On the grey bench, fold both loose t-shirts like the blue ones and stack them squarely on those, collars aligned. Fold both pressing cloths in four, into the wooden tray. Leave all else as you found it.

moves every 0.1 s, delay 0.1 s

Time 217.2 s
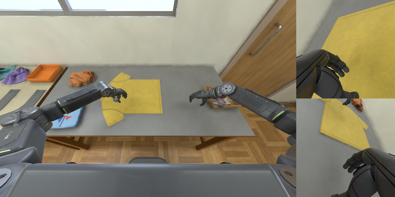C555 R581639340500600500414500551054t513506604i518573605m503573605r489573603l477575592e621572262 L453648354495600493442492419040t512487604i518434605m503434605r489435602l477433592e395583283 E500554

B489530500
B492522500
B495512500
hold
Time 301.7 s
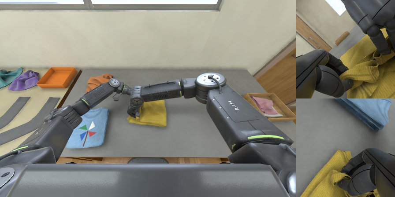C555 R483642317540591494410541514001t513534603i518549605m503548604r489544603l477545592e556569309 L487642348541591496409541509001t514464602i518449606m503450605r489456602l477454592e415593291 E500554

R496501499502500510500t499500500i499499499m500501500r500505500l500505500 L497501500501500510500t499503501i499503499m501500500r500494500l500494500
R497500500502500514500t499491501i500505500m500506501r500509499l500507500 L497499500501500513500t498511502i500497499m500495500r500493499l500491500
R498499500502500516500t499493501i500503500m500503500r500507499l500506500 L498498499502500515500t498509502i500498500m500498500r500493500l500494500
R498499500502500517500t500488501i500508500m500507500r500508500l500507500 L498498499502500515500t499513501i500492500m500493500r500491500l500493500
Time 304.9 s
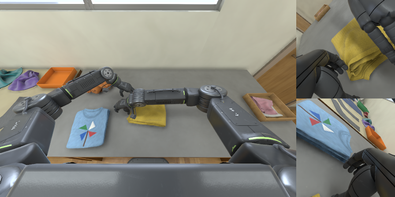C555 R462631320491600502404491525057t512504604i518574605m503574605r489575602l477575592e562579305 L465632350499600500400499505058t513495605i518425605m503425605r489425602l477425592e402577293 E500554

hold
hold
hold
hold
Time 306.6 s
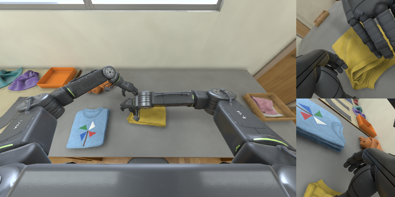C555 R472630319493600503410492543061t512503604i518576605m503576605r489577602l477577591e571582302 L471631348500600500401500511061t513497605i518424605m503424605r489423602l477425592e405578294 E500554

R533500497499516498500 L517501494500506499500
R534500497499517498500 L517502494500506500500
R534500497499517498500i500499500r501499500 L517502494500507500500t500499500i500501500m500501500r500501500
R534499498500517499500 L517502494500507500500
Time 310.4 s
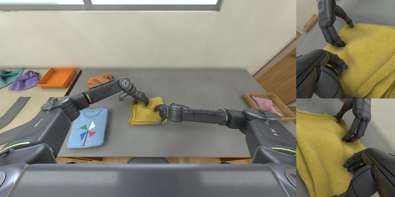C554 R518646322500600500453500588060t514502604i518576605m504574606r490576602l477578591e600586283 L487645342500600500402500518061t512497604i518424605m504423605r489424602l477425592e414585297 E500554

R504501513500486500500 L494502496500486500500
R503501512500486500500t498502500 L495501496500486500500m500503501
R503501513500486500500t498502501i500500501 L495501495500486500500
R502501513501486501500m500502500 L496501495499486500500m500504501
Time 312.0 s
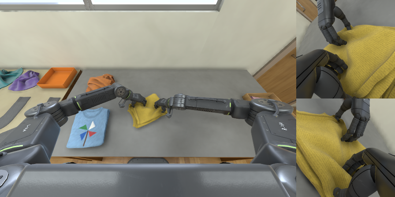C554 R520646331500600500427500568036t513518604i518567605m504566605r489563602l477564592e602577287 L484645339501600501401501484060t513497604i518425605m503424605r489424602l477424591e405585291 E500554

Rt500499501l500498500
Rr500499500
Rr500499500 Lm500504500
R501501499500499500500l500499500
R501502503500494500500r500499500 L498501497499495500500
R501502508500489500500m500498500 L498501496499490500500i499500500
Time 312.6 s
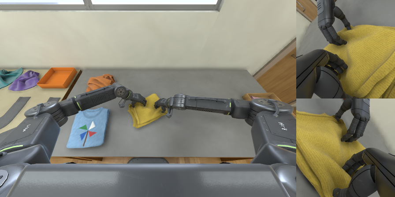C555 R519646331500600500426500567036t513517604i518566605m504564605r489559602l477561592e602577287 L484645339501600501401501483060t513497604i518424605m503425605r489424602l477424591e405585291 E500554

R500501512500486499500t499499500r500499500e492483515 L497501494500485501500
R500501515500485499500e490479518 L497502494500484501500i500501500m500503500
R500501516500484500500m500499500r500499500l500499500e488480518 L497502494500483501500e492499494
R500501516500484500500 L497501494500483500500m500502500
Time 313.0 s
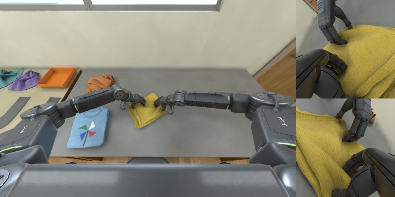C554 R519646335500600500417500555037t514515605i518565605m504563605r489558602l477560592e600572291 L483645337500600501405500469060t513497604i517424605m503425605r489424602l477424591e403585289 E500554

R499501515500484500500 L497501493500483500500
R498501515501484500500 L498501493499484500500
R497501515501484500500 L499501493499484500500m500502500
R496501516501484500500 L499501494499484500500
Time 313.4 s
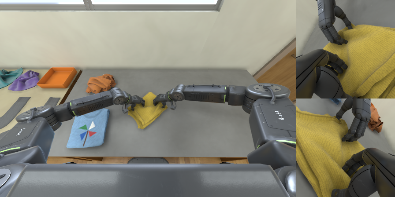C554 R519646340500600500408501539037t514514605i518565605m504562605r489558602l477559592e596568296 L483645335501600501413501452060t513497604i518424605m503425605r489424602l477424591e400586287 E500554

R495501515500483501500 L500501494500483501500
R495501514500483501500 L500501493500483501500m500502500
R495501514500483501500 L501501493500483501500
R494501513501484500500 L501501494500483500500
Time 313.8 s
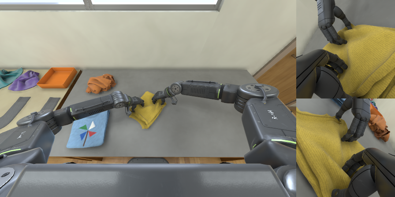C555 R518646345500600499402500521036t514514605i518565605m504562605r489558602l477559592e592570298 L483645333500600501423500436060t513497604i518424605m503425605r489424602l477424591e400589284 E500554

R494501513501484500500 L502501494500483500500
R493501513500484500500 L502501494500483500500
R493501513500483500500 L502501494499483500500
R492501512500483501500 L503502494499484500500
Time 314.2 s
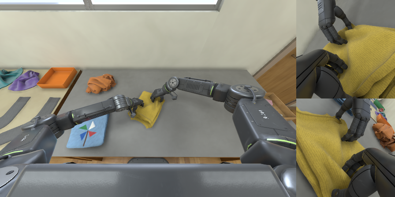C555 R516646349500600500400500503036t514514605i518565605m504562605r489558602l477559592e586574300 L484645332500600501436501423060t513497604i518424605m504425605r489424602l477424591e401593281 E500554

R491501512501483501500 L503501494499484500500i500501501m500502501
R491501512501484500500 L503501494500484501500
R491501511501484500500 L504501494500483501500
R490501510500484500500 L505501494500483500500
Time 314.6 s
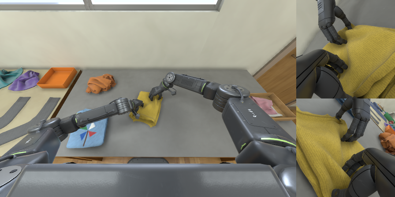C555 R513646354500600500402500482036t514515605i518565605m504562605r489558602l477559592e575576304 L485645330500600501453501412060t513497604i518424606m504424606r489424602l477424591e404598279 E500554

R490501510500483500500 L505502495499483500500t500498500i500498500m500501500r500501500l500501500
R490501509500484500500 L505502495499484500500t500494501i500500499m500502500r500504500l500503500e513510500
R492501506 Lt500489500i500503500m500503500
R495501503501494500500 L502501497500494500500t500490500i500504500
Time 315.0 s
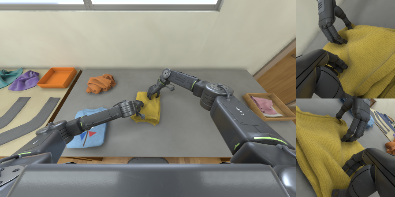C555 R510646357500600499406500466036t514515605i518565605m504562605r489558602l477559592e563577306 L486645329500600501469501405056t513492605i518424605m504424605r489427602l478429593e408602278 E500554

Lt500494499r500502500l499499499
Li500503500m500505500r500504500l499501499
Lm500506500r500505500l499502499
Lt500501500
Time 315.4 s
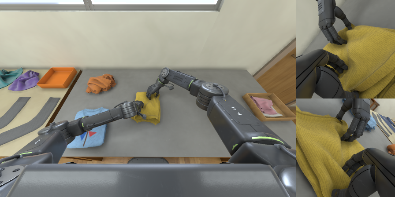C555 R509646357500600500407500464036t514515605i518565605m504562605r489558602l477559592e561577307 L487645329501600501471501404047t513486604i518427606m504426605r489431602l477432593e408602278 E500554

Lr500503500l500501498
Lt500502501m500504500r500502500
Lt500502500
Rt498499500i500502500m500502500r500503500l500503501 Lt500503500i500500499m500502500r500499500l500498500
Rt498493500i500507500m500509500r500512501l500512501 Lt500506500i500498500m500499500r500494500l500493500
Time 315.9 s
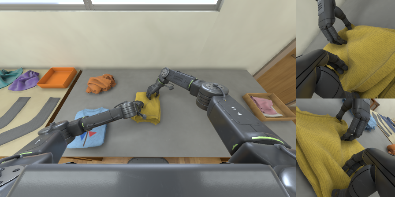C555 R509646357500600500407500464037t514514605i518565605m504563605r489558602l477560592e561577307 L487645329501600501471501404049t513489605i518427606m504427605r489433602l477432592e409602278 E500554

Rt498488500i500511500m500514500r500515501l500517499 Lt500509500i500496500m500496500r500490500l500492500
Rt498487500i500511500m500513500r500513500l501513498 Lt500509500i500496500m500496500r500490500l500492499
Rt499488500i500509500m500510500r500510499l500508497 Li500497500m500496500r500494500
Rt499491500i500506500m500507500 Li500497500l500497499
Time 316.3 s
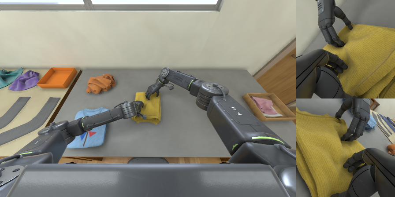C555 R509646357500600500407500464058t513505605i518576605m504575605r489573603l477576591e561577307 L487645329500600501471501404060t513497605i518424605m504424605r489424602l477423591e409602278 E500554

Rt499493499l500502499 Lt500501500m500497500
Rt500495499r500501500
Rt500504500i500497500m500498500r500496500l500498501
R501500499t501513501i500493501m500495500
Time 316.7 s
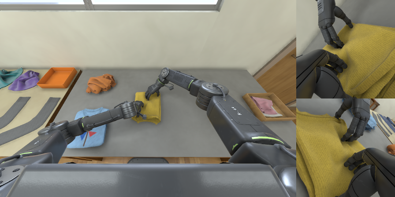C555 R509646357500600500407500464067t512500604i518579605m504580605r489577602l477576591e561577307 L487645328500600501471501404064t513499605i518422606m504423605r489422602l477421590e409602278 E500554

Rt501519500i500490501m500494500 L500500500
Rt501514500i500492500r500497500l500499500
R500493498t500506500i500496500m500497500r500496500l500497500 L500499500m499498501
R500485497t500502499i500496499m500495500r500493500l500493500e508490504 L500497499i500500499
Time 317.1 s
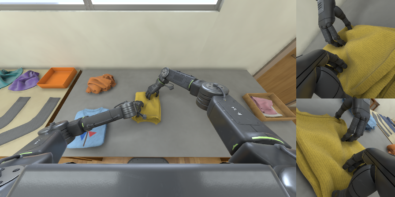C555 R509646357500600500407500464046t513514605i518570606m504574605r489572602l477573592e562577307 L487645329500600501471501404064t513499605i518422606m504423605r489422602l477421590e409602278 E500554

R500480497i500496499m500494499r500492500l500493500 L501495499
R500479496500501501500t500500499r500493500l500494500 L501494499i500501500
R501482494499505501500t500492500i500505500m500502500r500506500l500507500 L500494499m500499500
R502486493500510502500t500486500i500511500m500509500r500511500l500511499 L500493499
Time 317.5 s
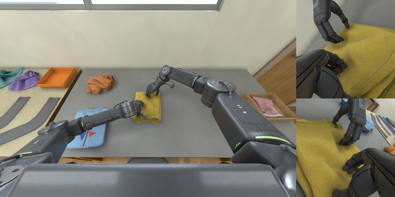C555 R509640356500600500407500464040t513515604i518566605m504568604r489564602l477566592e565574307 L487644328500600501471501404065t513499605i518422605m503421606r489422602l477421590e409602278 E500554

R503490492500513502500r500511500 L500492499m501500500
R504492490500515502500m500505500r500507500l500505498 L501491499m501501500
R505493488500516502500 L500491499
R506493485500517502500 L500492499
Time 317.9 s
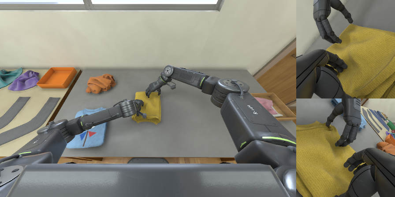C555 R510636354498600501402499481063t513501604i518577605m504577605r489577603l477576591e577571305 L487641328500600500471501404064t513499605i518423605m504422606r489422602l477421590e408601279 E500554

R507494484500517502500 L500493499
R508494482500518502500 L500494499
R509494481500518502500t500501500e530488488 L500495499
R509495479499518502500e528487488 L500496499
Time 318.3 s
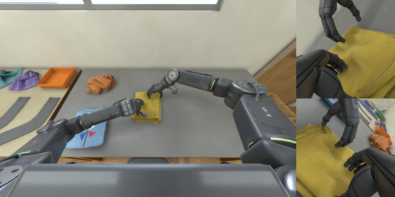C555 R512635349497600502400497498063t513501604i518577605m504577605r489577603l478576591e585570302 L487639328500600500471501404064t513499605i518423605m504422606r489422602l477421590e408600279 E500554

R509495478499518502500e526486488 L499497498501501500500
R509496477500518502500e525484488 L497498497502502500500m500501500
R509496477500519502500 L495499496503503499500
R508497476500519503500 L494499495503503499500
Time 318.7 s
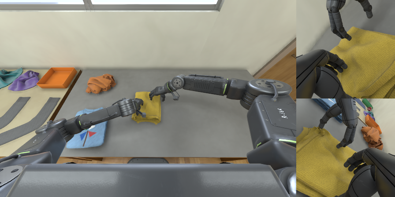C555 R515633342496600503402495519063t513502604i518577605m504577605r489577603l478576591e594565297 L486638328500600502470502405064t513499605i518423605m504422606r489422602l477421590e407600279 E500554

R507497477500519503500 L493498495503503499500
R505498477499519503500 L492498494503503499500
R503498478499519502500 L492499494503503499500
R501499479500519502500 L491499493503503499500t500499500l500501500
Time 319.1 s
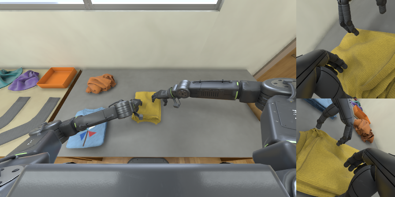C555 R518633334493600504410492543063t513502604i518577605m504577605r489577603l478576591e602561292 L483638327502600506466506406064t513499605i518423605m504423606r489422602l477421590e403599276 E500554

R500499480501519502500 L491499492503503499500
R498500481501519502500 L491499492503503499500
R498500482501519501500 L492499492503503499500l500501501
R497501483501519501500 L492500492503503499500
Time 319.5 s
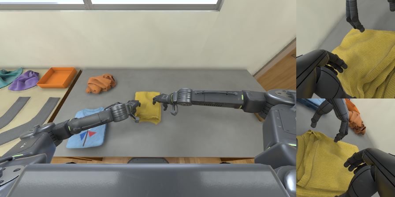C555 R517633328493600506421491561063t513502604i518577605m504577605r489577603l478576591e606568287 L481637325503600509463510408063t513498605i518423605m504423606r489422602l477422590e399597273 E500554

R496502483501519501500 L493500492503503499500
R495502483501519501500 L494500493503503499500r500501500l500499500
R495503483501518501500 L495499493
R495503484502518501500 L496500494502502499500
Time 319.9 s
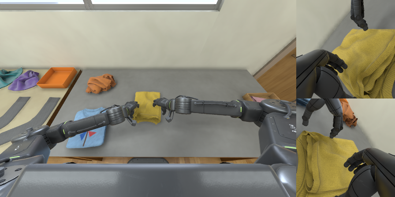C555 R516633324493599508434490575063t513502604i518577605m504577605r489577603l478576591e606574284 L479637323505599512461513409063t513498605i518423605m504423606r489423602l477422591e396597271 E500554

R496503484502517501500 L498500494
R496504485501517500500e490518499 L499501495501501499500
R496504486501516500500 L500502495
R497505487501516500500 L500503495
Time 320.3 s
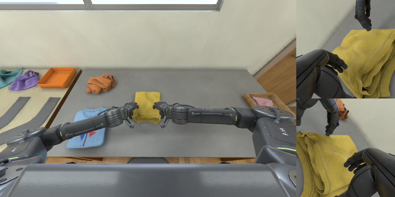C555 R515635319494599510451488586063t513502604i518577605m504577605r489577603l478576591e604581282 L478638321506599513459514410063t513498605i518423605m504423606r489423602l477422591e394596269 E500554

R497506487501515501500 L500504496
R498507488501514501500 L500504496
R499510489501511500500 L500504496
R500513491 L500504496
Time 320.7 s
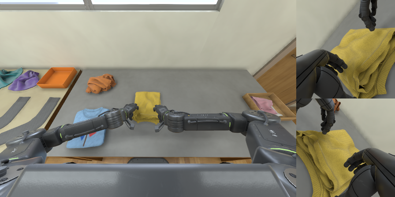C555 R514637315495599512466487593063t513502604i518577605m504577605r489577603l478576591e600587281 L478639320506599513459515410063t513498605i518423605m504423606r489423602l477422591e394596268 E500554

R500511493500503500500
hold
R500502498
R500501499
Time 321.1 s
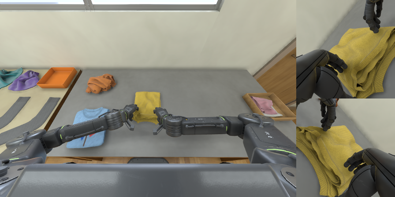C555 R514640313496599513470487594063t513502604i518577605m504577605r489577603l478576591e599591280 L478640319506599513459514410063t513498605i518423605m504423606r489423602l477422591e394597267 E500554

hold
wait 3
L499499500
hold
hold
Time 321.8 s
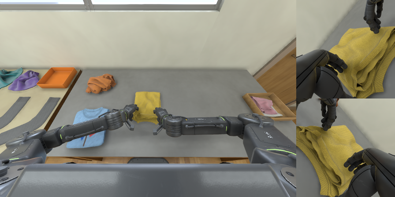C555 R514640313496599513470487594063t513502604i518577605m504577605r489577603l478576591e599591280 L478640319506599513459514410063t513498605i518423605m504423606r489423602l477422591e394597267 E500554

hold
R500502499 L501502499
R500504499 L502505499
R499507500 L503508499
R499509500 L503509499
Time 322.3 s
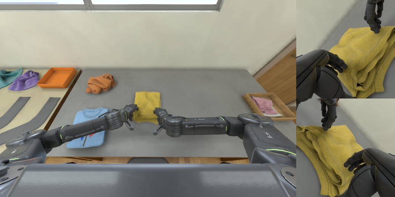C555 R514641313496599513470487594063t513502604i518577605m504577605r489577603l478576591e599592280 L478641320506599513459514410063t513498605i518423605m504423606r489423602l477422591e394597267 E500554

R499510500 L503510499
R499511500e497502501 L503511499
R500510500 L503510499501500500500
R500508500t500502500i500497500m500498500r500498500l499501500 L503508499t500498500i500503500m500502500r500502500l500502501e502501501
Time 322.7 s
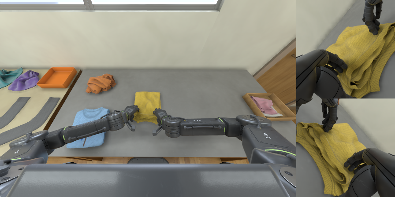C555 R514645314496599513470487594063t513502604i518577605m504577605r489577603l478576591e598593280 L479645320506599513459514410063t513498605i518423605m504423606r489423602l477422591e396599266 E500554

R500504501501500500500t500506500i500496500r500493500l499497500 L502505500t500496500i500502500m500501499r500505500l500504501e501500502
R499502501t500503500m500498500r500499500l499499500 L502502501501500500500t500490500i500505500m500503499r500505500l500504501
R499501502502500500500t500505500i500497500r500495500l500497500 L501500502501500499500t500497500m500504500r500502500l500501500
R499500502t500511500i500494500m500497500r500495500l500497500 L501500502502500499500t500495500i500504500m500502500r500504500l500503500
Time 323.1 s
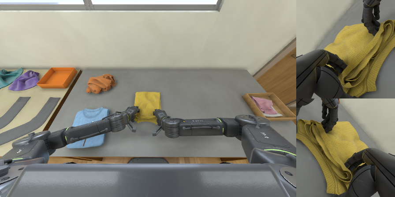C555 R514646314496599513470486594057t513505604i518574605m504575605r489574603l477573592e597593280 L480646320506599514459515410057t513495605i517425605m504424605r489427602l477426592e396599267 E500554

R499501502502500501500t501518499i500490500m500495500l500496500 L501500502t500488499i500508500m500505500r500505500l500505500
R499501502502500501500t501518499i500490500m500494500r500495500l500497500 L501500502502500499500t501479497i500512499m500507499r500505500
R499500502502500501500t501520496i500487499m500491499r500494500l500495500 L502500502502500499500t501478496i500513499m500508499r500505500l500504500
R499500502502500501500t500513497i500489499m500491500r500492500l500493500 L502500502503500499500t501483496i500513498m500509499r500507500l500507500
